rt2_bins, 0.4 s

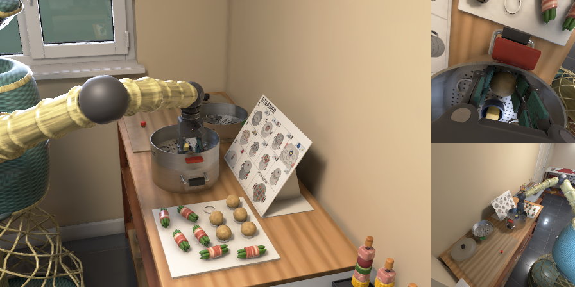R 693 -67 128, 0 1 -100, -98 -17 0, 45. Base. Camera 598 -1535 927, 11 88 -45, 99 -11 3

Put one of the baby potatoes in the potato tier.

0 128 129 128 128 128 128 117 128 128 128
